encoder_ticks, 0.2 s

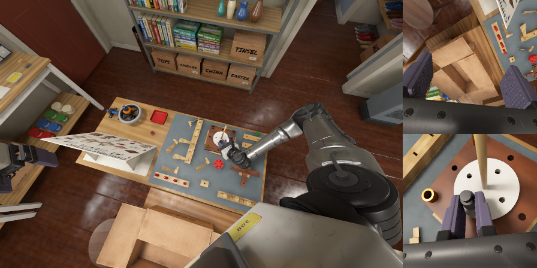R joints 35 56 -105 117 -31 -70 116, 337 -273 73, 78 -4 -62, -7 -100 -3, 17. L joints 104 57 -91 111 101 -98 55, 475 287 502, 0 0 -100, 0 -100 0, 94. Torso joints 669. Base. Head -35 68. Camera 207 -33 833, 31 -22 -93, -57 -82 0
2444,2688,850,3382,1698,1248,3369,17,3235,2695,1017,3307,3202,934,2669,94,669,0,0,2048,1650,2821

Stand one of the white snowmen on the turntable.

2444,2688,850,3382,1697,1248,3369,43,3235,2695,1017,3307,3202,934,2669,94,669,0,0,2048,1650,2821
